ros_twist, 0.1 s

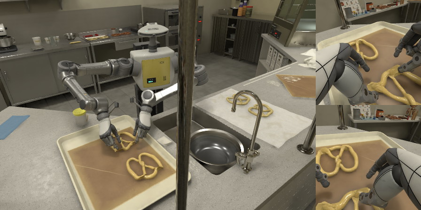R 648 -397 958, 23 42 -88, 91 -42 3, 23, tips 14 24 134, 17 78 136, 7 47 80, -11 43 71. L 626 -299 957, 1 -47 -88, -100 5 -4, 33, tips 13 -17 134, 16 -84 135, 7 -47 80, -11 -43 71. Base. Camera 1533 -462 1670, -83 27 -49, 33 95 -3

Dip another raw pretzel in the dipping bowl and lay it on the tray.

right_twist: {linear: {x: -0.109, y: 0.055, z: 0.145}, angular: {x: 0.12, y: -0.01, z: 0.04}}
right_gripper: {position: 0.023}
right_thumb: {thumb_x: 0.000, thumb_y: 0.000, thumb_z: 0.000}
right_index: {index_x: 0.000, index_y: 0.000, index_z: 0.000}
right_middle: {middle_x: 0.000, middle_y: 0.000, middle_z: 0.000}
right_ring: {ring_x: 0.000, ring_y: 0.000, ring_z: 0.000}
left_twist: {linear: {x: -0.105, y: 0.077, z: 0.145}, angular: {x: -0.12, y: 0.02, z: 0.01}}
left_gripper: {position: 0.032}
left_thumb: {thumb_x: 0.000, thumb_y: 0.000, thumb_z: 0.000}
left_index: {index_x: 0.000, index_y: 0.000, index_z: 0.000}
left_middle: {middle_x: 0.000, middle_y: 0.000, middle_z: 0.000}
left_ring: {ring_x: 0.000, ring_y: 0.000, ring_z: 0.000}
cmd_vel: {linear: {x: 0.000, y: 0.000}, angular: {z: 0.00}}
